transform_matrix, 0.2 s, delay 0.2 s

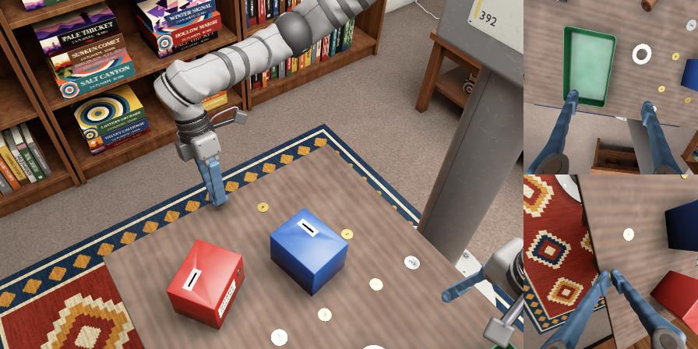R 621 -193 23, 0 34 -94, 1 94 34, 2. L 464 322 159, 0 0 -100, 0 -100 0, 124. Camera 846 367 790, -33 -56 -76, -84 54 -3
right matrix: -1.000 0.013 0.001 0.621 0.013 0.940 0.341 -0.193 0.004 0.341 -0.940 0.023; gripper: 0.002
left matrix: 1.000 0.001 0.000 0.464 0.001 -1.000 0.000 0.322 0.000 0.000 -1.000 0.159; gripper: 0.124

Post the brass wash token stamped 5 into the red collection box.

right matrix: -1.000 -0.016 0.017 0.625 -0.010 0.944 0.330 -0.188 -0.021 0.330 -0.944 0.034; gripper: 0.000
